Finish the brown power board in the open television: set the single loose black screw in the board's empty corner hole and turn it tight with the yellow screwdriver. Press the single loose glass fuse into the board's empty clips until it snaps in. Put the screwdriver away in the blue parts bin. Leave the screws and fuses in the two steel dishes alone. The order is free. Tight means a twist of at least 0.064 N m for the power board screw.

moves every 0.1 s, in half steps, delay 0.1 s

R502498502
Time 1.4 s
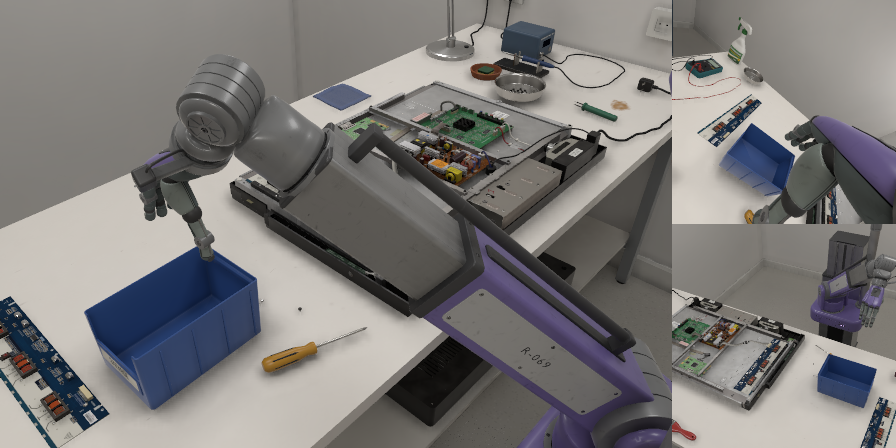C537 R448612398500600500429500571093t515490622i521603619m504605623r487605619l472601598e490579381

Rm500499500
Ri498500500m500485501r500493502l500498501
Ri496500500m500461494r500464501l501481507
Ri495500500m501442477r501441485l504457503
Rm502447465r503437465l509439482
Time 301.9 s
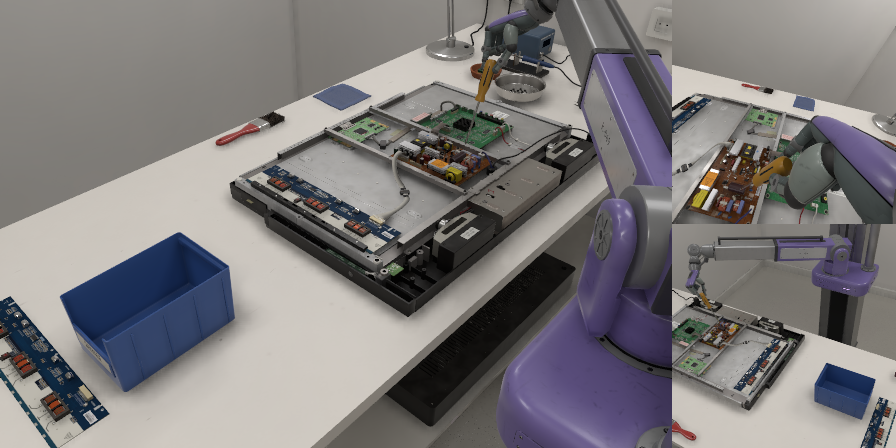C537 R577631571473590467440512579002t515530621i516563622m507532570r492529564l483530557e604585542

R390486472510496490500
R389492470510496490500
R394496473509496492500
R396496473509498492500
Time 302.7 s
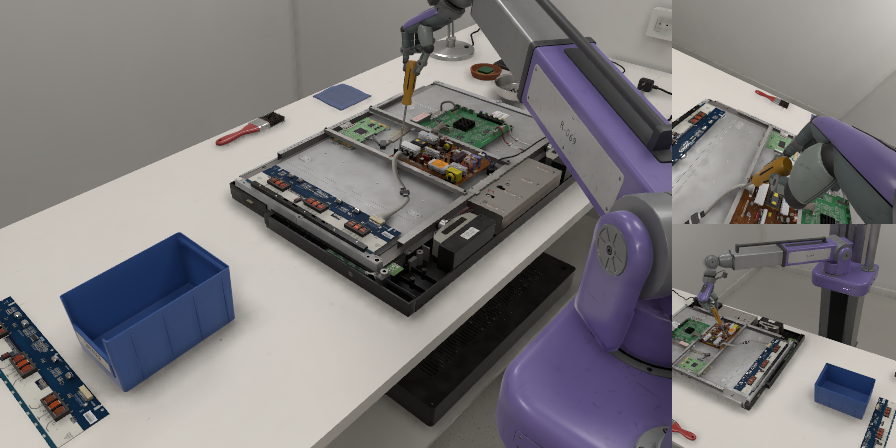C537 R532628559489597479437510577002t515530621i516563622m507532570r492529564l483530557e559581525

R402494451510496492500
R403496447510496492500
R405496447509498492500
R404496443509498492500t506531485
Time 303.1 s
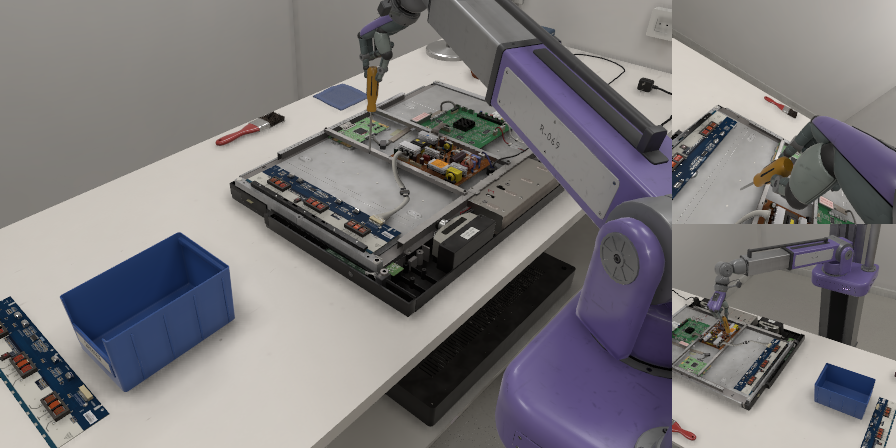C537 R510628549497599486436509576002t512530621i516563622m507532570r492529564l483530557e539580513

R404494441510496492500
R407494440510496492500
R409496438510496492500
R410496433510496492500
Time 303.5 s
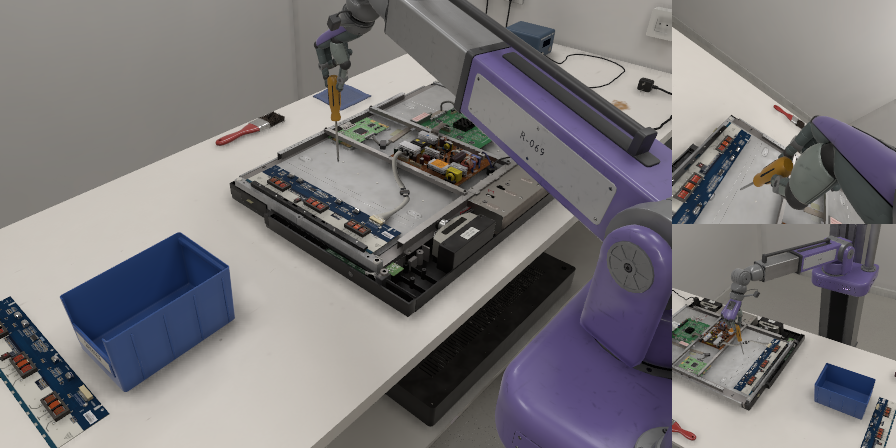C537 R490627537504600493435507576002t513530621i516563622m507532570r492529564l483530557e519579499

R414494430510496492500t507532485
R417494428509496492500
R423496424509496492500
R424496420510496492500
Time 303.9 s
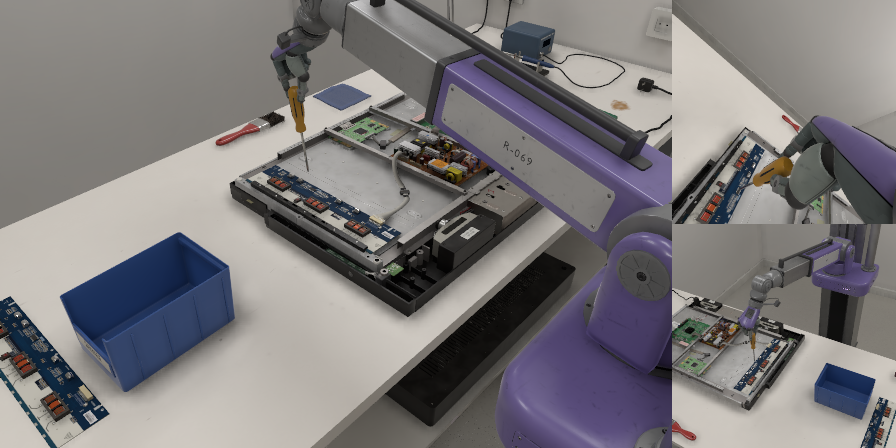C537 R472627523511599501433506574002t514530622i516563622m507532570r492529564l483530557e502579483

R425496418510496492500
R427496417510496492500
R427496415510496492500
R431496415510496492500
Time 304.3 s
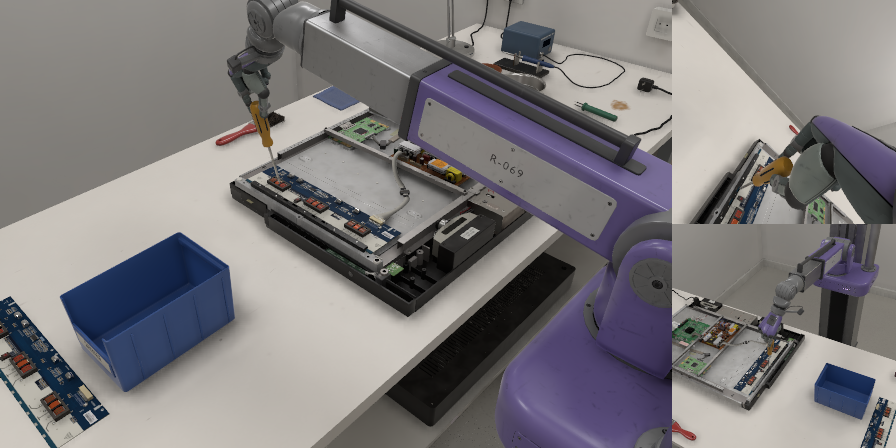C537 R455627506517598510432505573002t514530622i516563622m507532570r492529564l483530557e486580465

R429496415508496490500
R433496414508498490500
R440496409510498492500
R447494403510496492500
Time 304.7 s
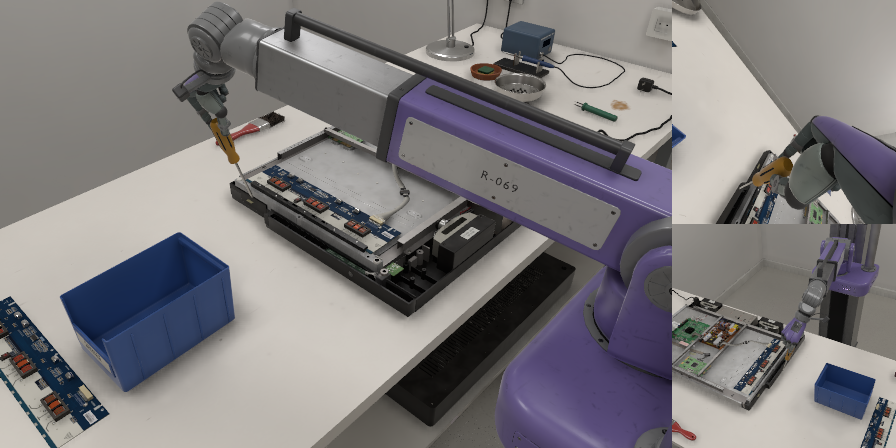C537 R440626487524596517431505572002t514530622i516563622m507532570r492529564l483530557e470580446

R451494402510496492500t507532485
R453496402510496492500
R454498401510496492500
R454498399510496492500
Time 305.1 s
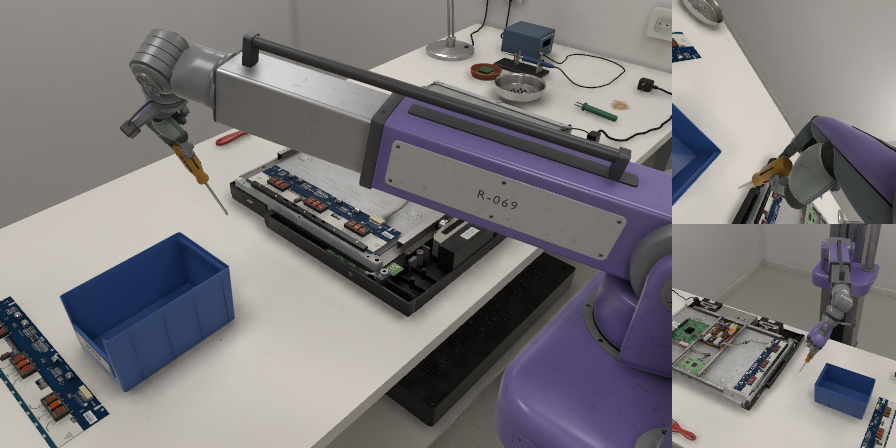C537 R429626467529592526429503570002t516530622i516562622m507532570r492529564l483530557e459581425

R455496403510496492500
R462496416509496492500
R467500429509496492500
R477504448
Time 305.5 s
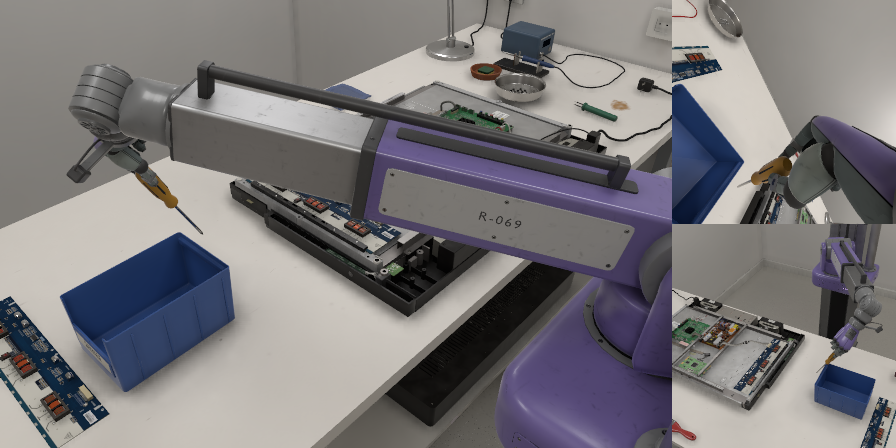C537 R420625448534588534427502568002t517530622i516562622m507532570r492529564l483530557e449583407

R487504466
R496502482
hold
hold
